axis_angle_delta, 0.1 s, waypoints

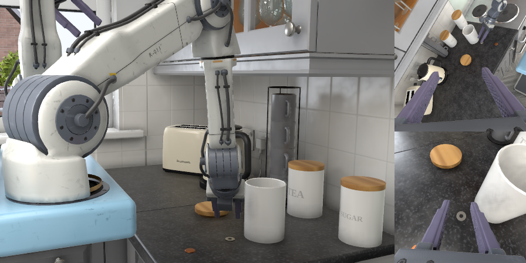R 688 105 978, 37 63 -69, 86 -51 0, 38. L 413 397 1433, 66 -32 -68, -71 -57 -41, 80. Camera 232 -764 1310, 39 91 -14, 92 -40 1

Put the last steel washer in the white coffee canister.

right position: 0.9 -0.3 -3.7; rotation: 0.84 -0.50 0.19 0.6; gripper: 4.1
left position: 0.0 0.0 0.0
